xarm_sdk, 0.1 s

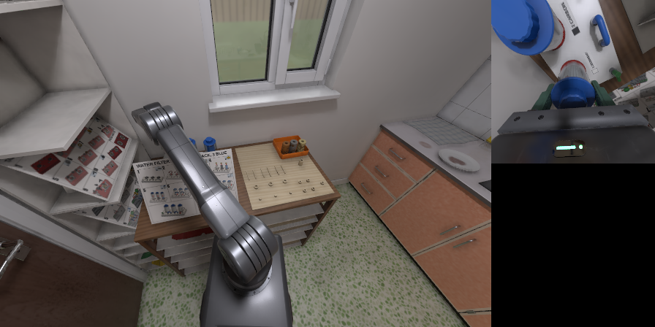R 653 458 138, 0 0 -100, -95 32 0, 70. Base. Camera -87 4 777, 69 2 -72, 2 -100 0
arm.set_servo_cartesian([652.8, 457.7, 138.2, -179.9, 0.2, -108.4])
arm.set_gripper_position(543)
base.move(0.0, 0.0, 0.0)

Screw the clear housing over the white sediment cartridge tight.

arm.set_servo_cartesian([652.1, 459.6, 138.3, -179.9, 0.1, -109.2])
arm.set_gripper_position(628)
base.move(0.1, 0.2, 0.0)
